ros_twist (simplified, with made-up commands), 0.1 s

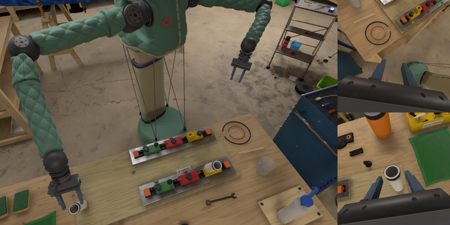R 583 -976 188, 48 -22 -85, -40 -92 1, 62. L 603 118 238, 16 -48 -87, -95 -32 0, 42. Base. Camera 1075 -865 1124, -48 43 -76, 67 74 -1

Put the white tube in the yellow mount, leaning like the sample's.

right_twist: {linear: {x: 0.008, y: 0.011, z: -0.119}, angular: {x: 0.00, y: 0.00, z: 0.00}}
right_gripper: {position: 0.062}
left_twist: {linear: {x: -0.003, y: 0.004, z: 0.002}, angular: {x: 0.00, y: 0.00, z: 0.00}}
left_gripper: {position: 0.042}
cmd_vel: {linear: {x: 0.000, y: 0.000}, angular: {z: 0.00}}
